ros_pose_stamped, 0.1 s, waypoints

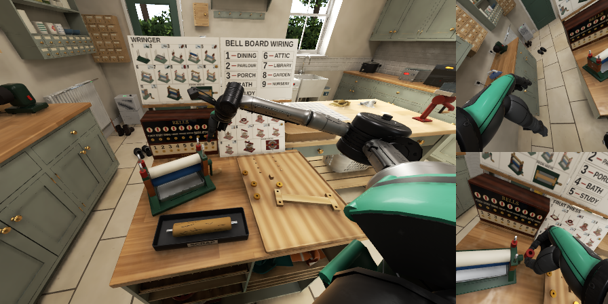R 568 -235 271, 15 28 -95, 89 -46 1, 6, tips 15 32 124, 16 61 125, 7 45 63, -10 43 56, -22 42 51. L 420 338 505, 0 0 -100, -100 0 0, 96, tips 15 12 123, 21 -106 124, 4 -106 125, -13 -107 122, -28 -104 102. Base. Head -29 35. Camera 90 -43 574, 70 -40 -59, -49 -87 1
right_pose: {position: {x: 0.5678, y: -0.2348, z: 0.2712}, orientation: {x: -0.842, y: -0.515, z: -0.137, w: 0.080}}
right_gripper: {position: 0.0059}
right_thumb: {thumb_x: 0.0154, thumb_y: 0.0324, thumb_z: 0.1241}
right_index: {index_x: 0.0158, index_y: 0.0614, index_z: 0.1253}
right_middle: {middle_x: 0.0066, middle_y: 0.0453, middle_z: 0.0628}
right_ring: {ring_x: -0.0099, ring_y: 0.0433, ring_z: 0.0556}
right_little: {little_x: -0.0218, little_y: 0.0415, little_z: 0.0506}
left_pose: {position: {x: 0.4197, y: 0.3381, z: 0.5050}, orientation: {x: 0.707, y: -0.707, z: -0.001, w: 0.001}}
left_gripper: {position: 0.0960}
left_thumb: {thumb_x: 0.0150, thumb_y: 0.0120, thumb_z: 0.1231}
left_index: {index_x: 0.0211, index_y: -0.1056, index_z: 0.1242}
left_middle: {middle_x: 0.0040, middle_y: -0.1062, middle_z: 0.1253}
left_ring: {ring_x: -0.0125, ring_y: -0.1069, ring_z: 0.1215}
left_little: {little_x: -0.0281, little_y: -0.1044, little_z: 0.1022}
base: {forward: 0.0000, left: 0.0000, turn_left: 0.000}
head: {pan: -0.512, tilt: 0.609}

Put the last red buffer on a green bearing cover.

right_pose: {position: {x: 0.5663, y: -0.2282, z: 0.2668}, orientation: {x: -0.844, y: -0.512, z: -0.138, w: 0.083}}
right_gripper: {position: 0.0000}
right_thumb: {thumb_x: 0.0170, thumb_y: 0.0464, thumb_z: 0.1197}
right_index: {index_x: 0.0179, index_y: 0.0476, index_z: 0.1212}
right_middle: {middle_x: 0.0066, middle_y: 0.0453, middle_z: 0.0627}
right_ring: {ring_x: -0.0100, ring_y: 0.0436, ring_z: 0.0555}
right_little: {little_x: -0.0215, little_y: 0.0415, little_z: 0.0505}
left_pose: {position: {x: 0.4195, y: 0.3377, z: 0.5050}, orientation: {x: 0.707, y: -0.707, z: 0.000, w: 0.000}}
base: {forward: 0.0002, left: 0.0001, turn_left: 0.001}
head: {pan: -0.503, tilt: 0.609}
